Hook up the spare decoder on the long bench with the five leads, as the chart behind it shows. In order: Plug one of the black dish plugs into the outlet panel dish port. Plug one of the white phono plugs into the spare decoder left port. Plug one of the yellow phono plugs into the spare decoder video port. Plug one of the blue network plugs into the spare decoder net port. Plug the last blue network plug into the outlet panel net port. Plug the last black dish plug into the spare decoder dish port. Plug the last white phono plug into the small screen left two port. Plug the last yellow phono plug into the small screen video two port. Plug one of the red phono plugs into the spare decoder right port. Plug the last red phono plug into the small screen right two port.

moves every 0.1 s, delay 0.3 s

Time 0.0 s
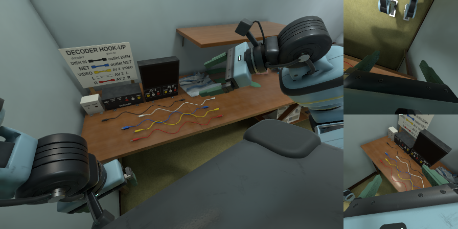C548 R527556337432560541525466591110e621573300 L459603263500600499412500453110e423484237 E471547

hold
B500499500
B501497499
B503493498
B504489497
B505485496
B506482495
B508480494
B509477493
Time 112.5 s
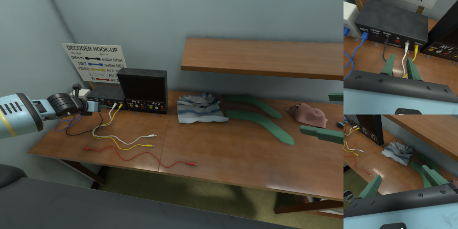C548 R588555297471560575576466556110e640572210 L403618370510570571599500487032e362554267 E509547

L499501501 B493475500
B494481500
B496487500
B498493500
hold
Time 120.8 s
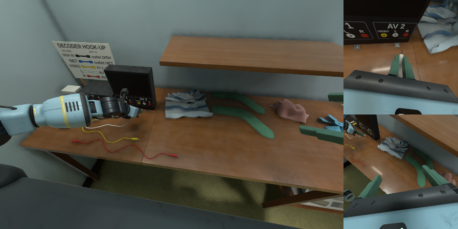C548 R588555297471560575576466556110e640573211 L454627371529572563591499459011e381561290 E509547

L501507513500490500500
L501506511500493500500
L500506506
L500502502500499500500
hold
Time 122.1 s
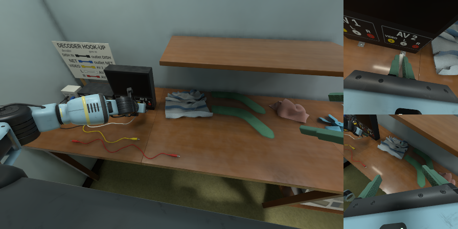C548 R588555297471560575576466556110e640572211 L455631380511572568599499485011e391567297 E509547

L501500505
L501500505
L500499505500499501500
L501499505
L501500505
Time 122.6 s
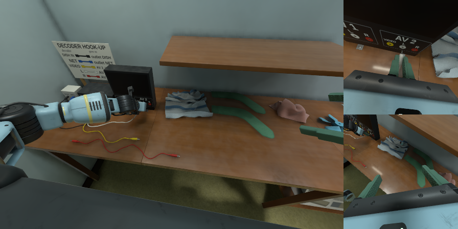C548 R588555297471560575576466556110e640572211 L455631382511572568599499485011e393567298 E509547

L501500505
L500500506
L501499506
L501499507
L501499508
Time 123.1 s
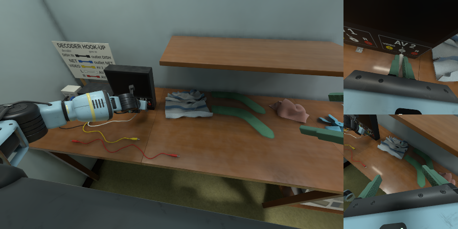C548 R588555297471560575576466556110e640572211 L456631385510572568599500486011e395567299 E509547

L501499508
L501500509
L501500511
L501500513
L501499511
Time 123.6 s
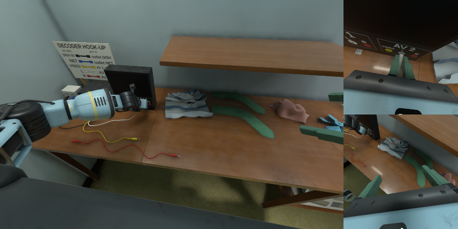C548 R588555297471560575576466556110e640572211 L456631387509573568599500486011e397567301 E509547

L500500501501500500500
hold
hold
hold
hold
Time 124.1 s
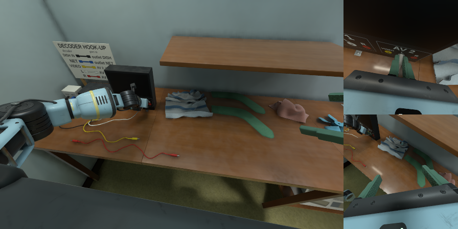C547 R588555297471560575576466556110e640572211 L456631388509573567599501486011e398567301 E509547

hold
L500499500501500499500
L500499498
hold
hold
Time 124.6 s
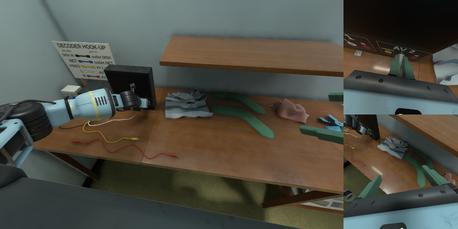C548 R588555297471560575576466556110e640572211 L456631388509573568599500486011e398567301 E509547

hold
L500499499
hold
hold
hold
L500499499500500500521
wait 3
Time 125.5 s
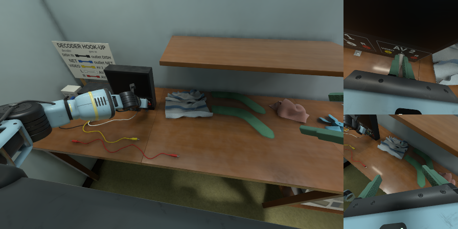C548 R588555297471560575576466556110e640572210 L456631388510572568599500486011e397567300 E509547

L499497498
L498487492
L498477483500501500500
L496472472500503500500
L495473469500507500500
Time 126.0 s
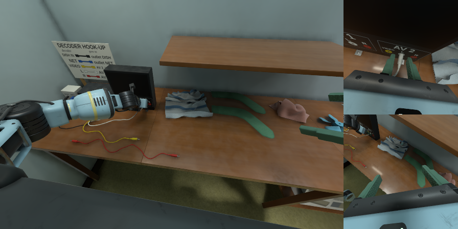C548 R588555297471560575576466556110e640572210 L456629387510573568599500486032e397567300 E509547

L497480477500513500500
L499486488499517500500e482485488
L500491494499519500500e486485491
L500492496500519500500
L500494496500519501500
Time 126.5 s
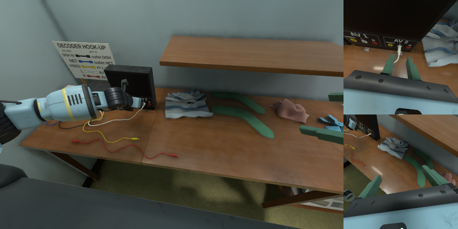C548 R588555297471560575576466556110e640573211 L454616374520572566596500472032e384561293 E509547

L500492496500518500500
L500495494499518500500
L498498492499519500500
L498500489500519500500
L498501485500519500500
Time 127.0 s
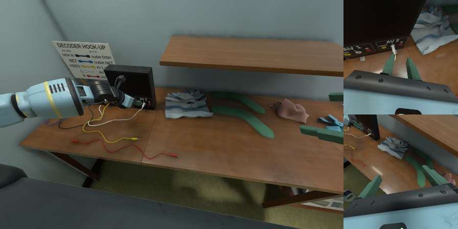C548 R588555297471560575576466556110e640572211 L454612372541573555580500441032e379555289 E509547

L497503482500519500500
L497506479500519500500
L497508476500519500500
L497509474500519500500
L495511471500519500500
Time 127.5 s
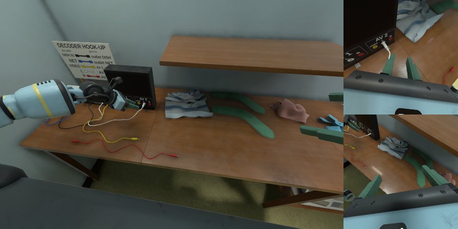C548 R588555297471560575576466556110e640572211 L453613364557573538555500417032e375555285 E509547

L495513469500519500500e493503491
L495515468500518500500
L495517467500518500500
L495521466499519501500
L497524470499517501500
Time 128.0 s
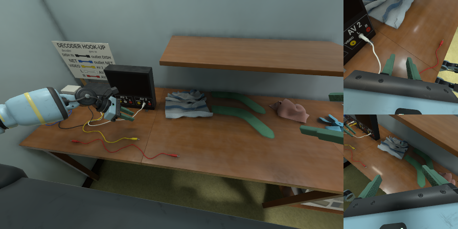C548 R588555297471560575576466556110e640572211 L450618349567573516523501403032e371558280 E509547

L500527477500513500500
L502527485500509500500
L503522493
L503515498
L502507500
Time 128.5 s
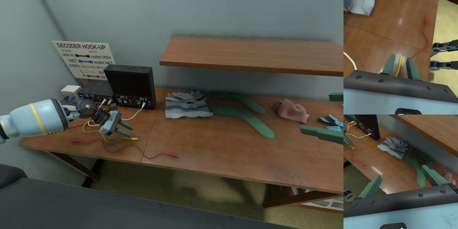C548 R588555297471560575576466556110e640572211 L449631333568573496494501400032e369562277 E509547

hold
hold
L500501500500500500491
L501503500
L502504500
L502505501
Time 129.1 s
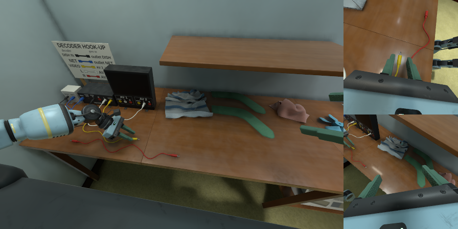C548 R588555297471560575576466556110e640572211 L450636332568573495492500400032e371565278 E509547

L502505501500499500500
L501505500
L501505500
L501505500
L501505500
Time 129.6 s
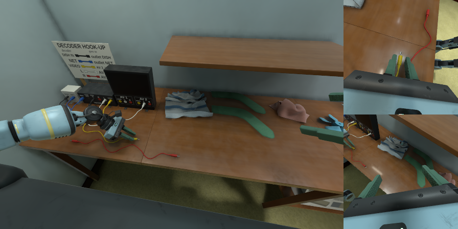C548 R588555297471560575576466556110e640572211 L451638333568573495493500400023e372567279 E509547

L500505500
L500505500
L500505500
L500505500
L500506500
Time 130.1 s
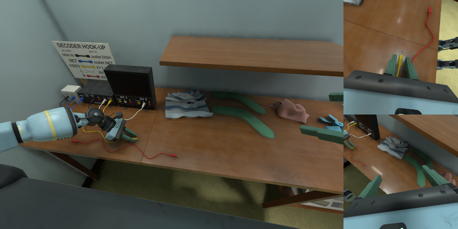C548 R588555297471560575576466556110e640572211 L451641333568573496493500400023e372568279 E509547

L500500500
hold
hold
hold
hold
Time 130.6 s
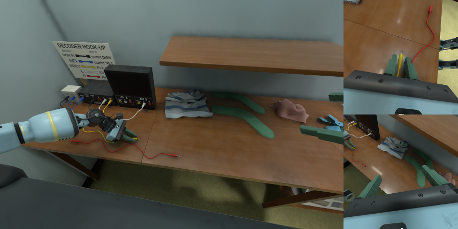C548 R588555297471560575576466556110e640572211 L451642333568573495493500400023e373569280 E509547

hold
L500500500500500500477
hold
hold
hold
L500496501500499500500
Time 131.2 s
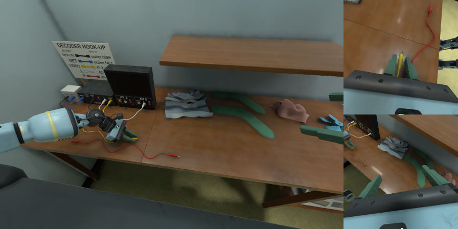C548 R588555297471560575576466556110e640572211 L451642333568573496493500400023e373569279 E509547

L500487503500495500500
L500478507500491500500
L499474512500487500500
L499476516500483500500
L499481519500481500500
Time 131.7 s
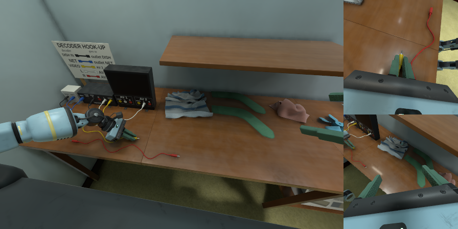C548 R588555297471560575576466556110e640572210 L451640333568573498496500400011e372567279 E509547

L498486520500481500500
L498491521500481500500
L498494521500481500500
L498495522500481500500
L497497522500481500500
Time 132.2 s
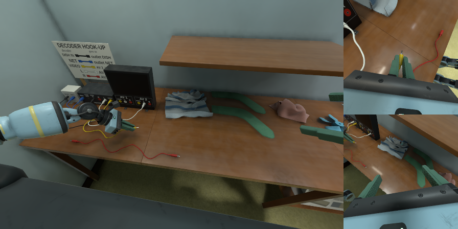C548 R588555297471560575576466556110e640572211 L450629342565574518527500404011e368561276 E509547

L497498522501481500500e505494508
L496499521501481500500
L496499521500480500500
L496500521500480500500
L496500522500481500500
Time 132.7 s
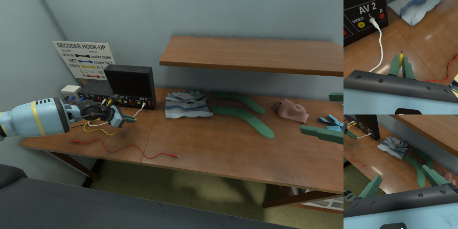C548 R588555297471560575576466556110e640572211 L449627354555573540559500419011e370559279 E509547

L496500523500481500500
L496501522500480500500
L496502522500480500500
L496504523500480500500
L498505523500482500500e518507515
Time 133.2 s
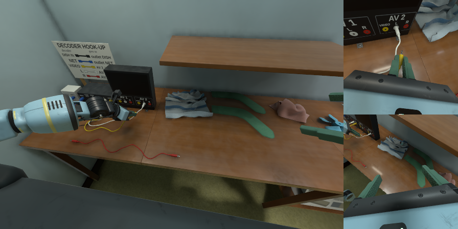C548 R588555297471560575576466556110e640572211 L447626365538573556583500445011e374561284 E509547

L499506522500485500500
L499506519501488500500
L500508514500491500500
L500505510500494500500
L501502505
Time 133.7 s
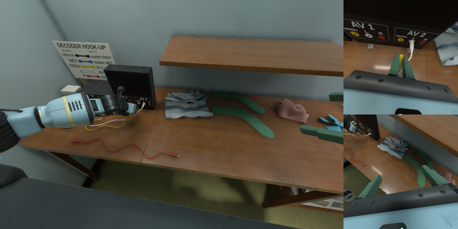C548 R588555297471560575576466556110e640572211 L446629378517574566597500475011e383566291 E509547

L500501501
hold
hold
hold
hold
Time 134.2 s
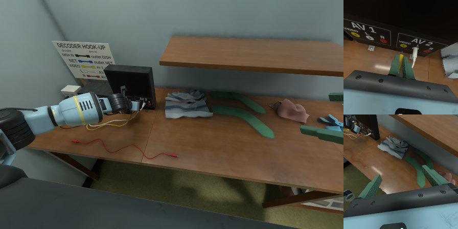C548 R588555297471560575576466556110e640572211 L446631383511573567599500485011e388569294 E509547

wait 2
L501499502
L501499504
L501499505
L501499505500499501500
L501499504
L501499504
L501499505
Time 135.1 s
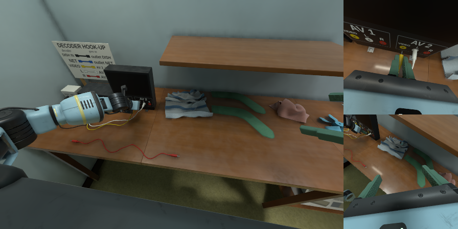C548 R588555297471560575576466556110e640572211 L446631384511573567599500485011e389569294 E509547

L501499505
L501500505
L501500506
L501499507
L501499508
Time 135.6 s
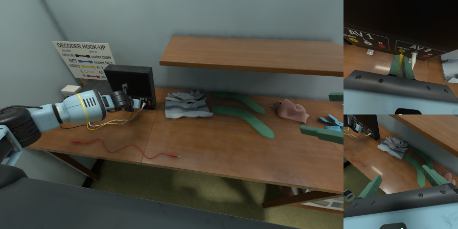C548 R588555297471560575576466556110e640572211 L447630386510574567599500485011e391569296 E509547

L501500508
L501499509
L501499510
L502499512
L502499511
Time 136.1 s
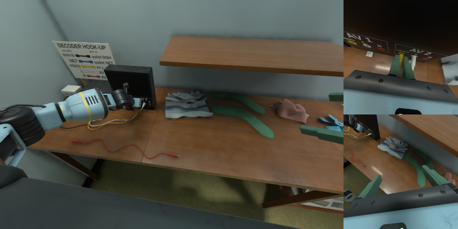C547 R588555297471560575576466556110e640572211 L447630389509574566599500485011e393569298 E509547

L502499513
L502499515
L500501502501500500500
hold
hold
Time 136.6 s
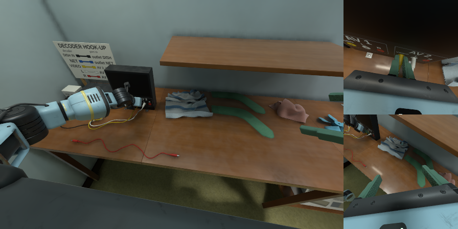C547 R588555297471560575576466556110e640572212 L448631391509575565599501486011e395569299 E509547

L501500502
hold
hold
L501499500502500499500
L500499498
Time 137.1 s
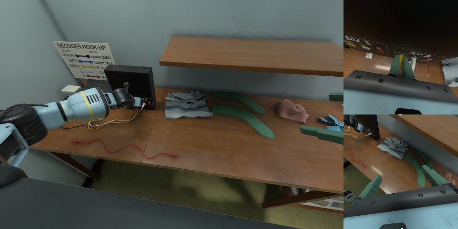C548 R588555297471560575576466556110e640572211 L447631390509575566599501485011e394569298 E509547

hold
hold
hold
L500499499
hold
hold
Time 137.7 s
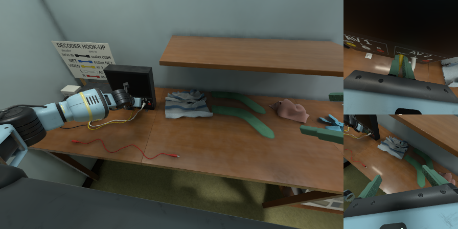C548 R588555297471560575576466556110e640572210 L447631390510574567599500485011e393569297 E509547

hold
L500499499500500500521
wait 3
L499497498
L498486491
L496476482
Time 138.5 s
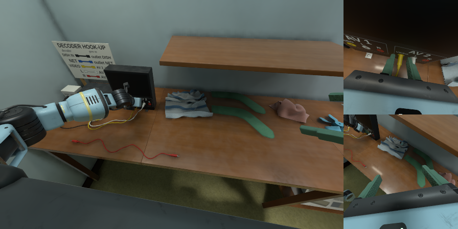C548 R588555297471560575576466556110e640572211 L447630390510574567599500485032e393569297 E509547

L491474470500497500500
L483479463500492500500
L475488466500487500500
L471497472500483500500
L469502477500481500500e487497488
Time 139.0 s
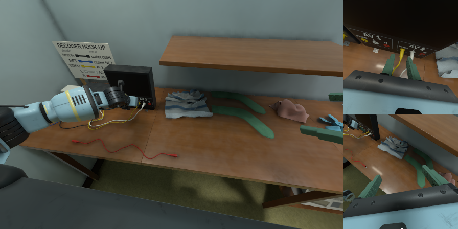C548 R588555297471560575576466556110e640572211 L444621379507574567599500489032e386566293 E509547

L469503479500481500500
L469503480500481501500
L469504480500481501500
L470504480500481500500
L470504480500481500500
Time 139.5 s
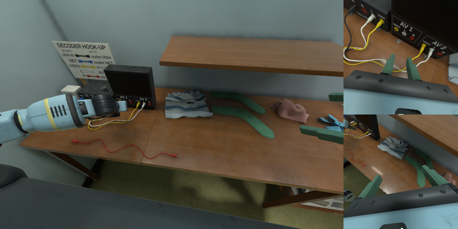C548 R588555297471560575576466556110e640572211 L428619366486573567598500521032e376564285 E509547

L470504480500481501500
L470503480500481501500
L470503480501481500500
L470503480501481500500
L471504480500481501500
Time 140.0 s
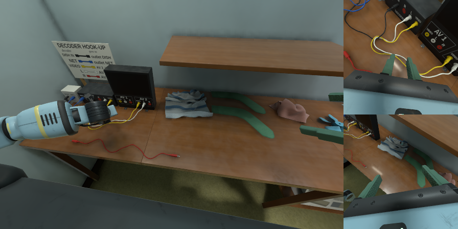C548 R588555297471560575576466556110e640572211 L412621355463573558584501554032e371565279 E509547

L471504479500481501500e495496494
L471504479500482500500
L471504479500482500500
L471506479500481500500
L471507479500481500500
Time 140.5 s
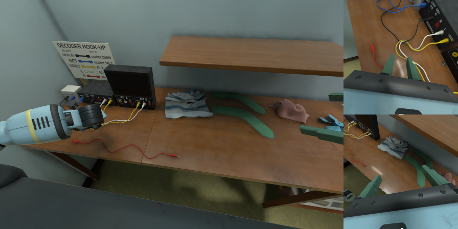C548 R588555297471560575576466556110e640572211 L395623344445572542560500580032e368564275 E509547

L470510479500481500500
L471514481500483501500
L475519485500486501500
L482521491500491500500
L489519496500496500500
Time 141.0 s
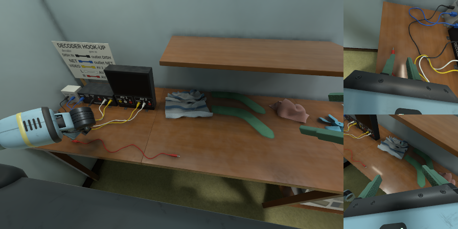C548 R588555297471560575576466556110e640573211 L379627333434572520529500596032e365564270 E509547

L495514499
L499507500
L500502501
hold
L500500500
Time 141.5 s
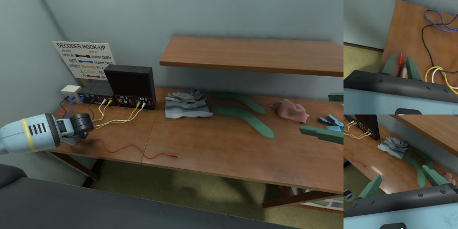C548 R588555297471560575576466556110e640573211 L372637329431572512518500598032e364566268 E509547

L500501500500500500491
L499503500
L498504501
L498504501500499500500
L498505501
L499505501
L499505501
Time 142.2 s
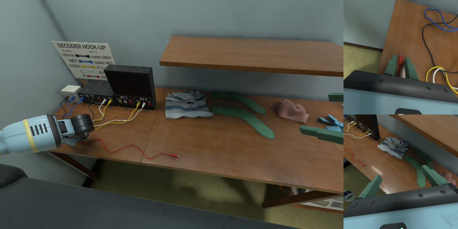C548 R588555297471560575576466556110e640573211 L372638330431572513518500598023e365567269 E509547

L500505501
L500505501
L500505500
L500505500
L500506500
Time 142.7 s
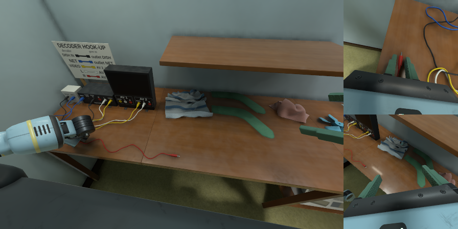C548 R588555297471560575576466556110e640573211 L371641330431572512517500599023e365568269 E509547

L500506500
L500505499
L500500500
hold
hold
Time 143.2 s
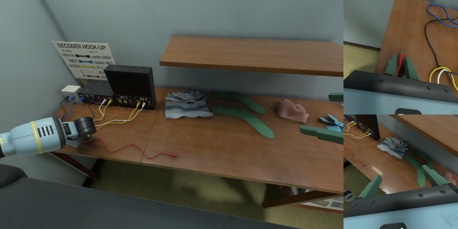C548 R588555297471560575576466556110e640573211 L371643331431571512517500599023e366569270 E509547

hold
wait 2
L500500500500499500477
hold
L500500500
hold
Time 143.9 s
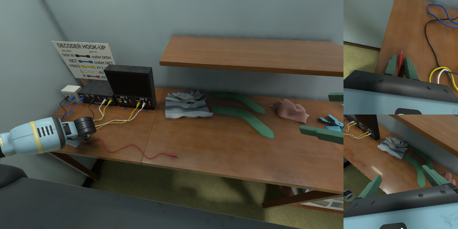C548 R588555297471560575576466556110e640572211 L371643330431572512517500599023e366569270 E509547

L500495501500502500500
L500486503500506500500
L500477508500510499500
L501473513500513499500
L501475518500516500500
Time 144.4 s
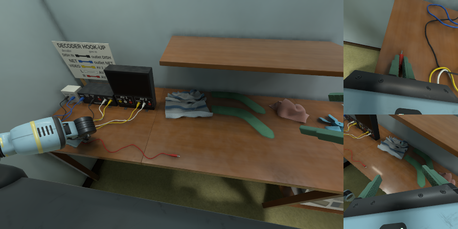C548 R588555297471560575576466556110e640572211 L371642330431572512517500598011e366569270 E509547

L501481521500518501500
L501487524500518500500
L501491525500518500500
L501494526501518500500
L502497526501518500500
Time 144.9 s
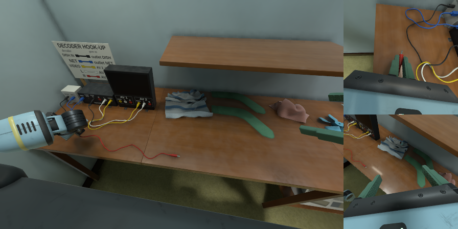C548 R588555297471560575576466556110e640573211 L371630338437572529542500591011e362563265 E509547

L502498527500518500500
L502499527500519499500
L502499526500519499500
L502499526501518500500
L503499526501518500500
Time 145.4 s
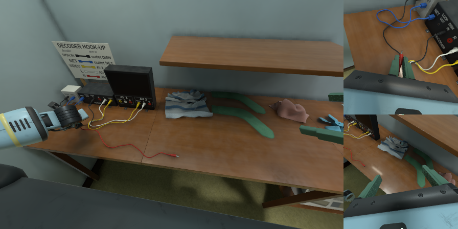C548 R588555297471560575576466556110e640573211 L372627352450572549570500572011e361561264 E509547

L503500526500518500500
L503500525500518500500e503498507
L503500525500518499500
L503500525500518499500
L504501525500518500500
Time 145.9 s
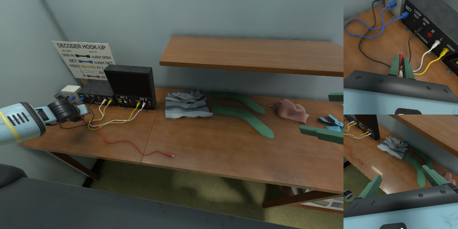C548 R588555297471560575576466556110e640573211 L374627367470572563590500543011e362561266 E509547

L505502526500518500500
L505504527500518500500
L504505526500517500500e515502521
L504506523500515501500e516503521
L504506519501511501500
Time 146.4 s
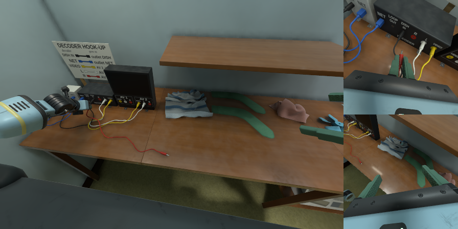C548 R588555297471560575576466556110e640572211 L376627381493572569599499511011e365562272 E509547

L504508513500508500500
L502504508500505500500
hold
hold
hold
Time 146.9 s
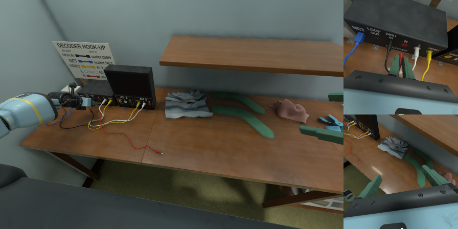C548 R588555297471560575576466556110e640572211 L378630392510572569599499487011e373565282 E509547

hold
L500501501
L501500502
L502500503500501500500
L501499504
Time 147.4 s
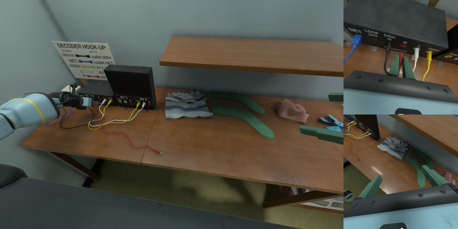C548 R588555297471560575576466556110e640572211 L378631393511572569599500485011e374566282 E509547

L501499504
L502499504
L501499504
L501500505
L501500506
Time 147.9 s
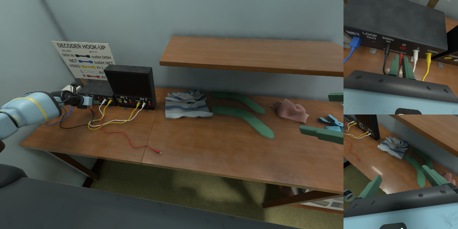C548 R588555297471560575576466556110e640573211 L379631395511572569599500484011e376567284 E509547

L501500506
L501500506
L501500506
L501500507
L502500508
